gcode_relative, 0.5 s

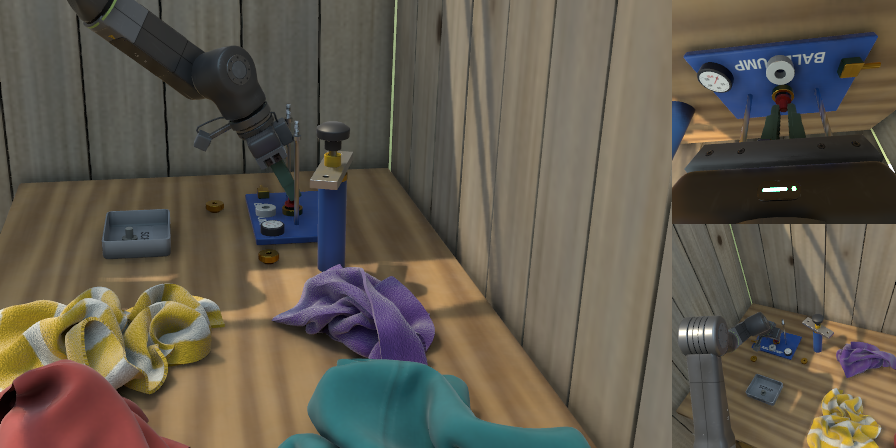R 716 167 54, 47 1 -88, -1 100 0, 11. Base. Camera 549 -1298 575, 15 92 -37, 99 -16 2

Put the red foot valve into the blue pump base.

G91 G1 X0.3 Y-0.1 Z-3.4 A0.0 B0.0 C0.0 S7.8
